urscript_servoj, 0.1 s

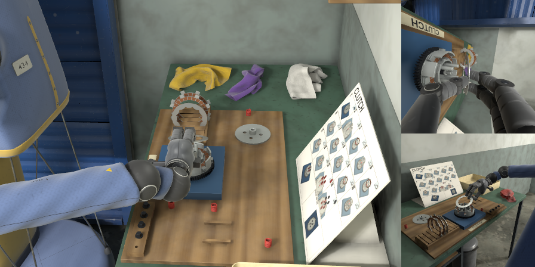R joints 82 65 -92 111 -24 50 61, 662 -143 953, -18 95 -24, -5 24 97, 0, tips 0 -10 175, 15 9 177, -15 8 177. Torso joints 560. Base. Camera 1048 -1318 1805, -23 80 -56, 96 26 -3
servoj([1.4329, 1.1395, -1.6002, 1.9414, -0.4185, 0.8675, 1.0646])
rq_move(255)
set_thumb([0.000, -0.010, 0.175])
set_index([0.015, 0.009, 0.177])
set_middle([-0.015, 0.008, 0.177])
set_torso([0.560])
set_base([0.000, 0.000, 0.0000])

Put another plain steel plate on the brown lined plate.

servoj([1.3814, 1.1391, -1.5965, 1.9201, -0.3654, 0.8956, 1.0559])
set_thumb([0.000, 0.007, 0.167])
set_index([0.015, -0.004, 0.171])
set_middle([-0.015, -0.004, 0.171])
set_base([0.000, 0.000, -0.0005])
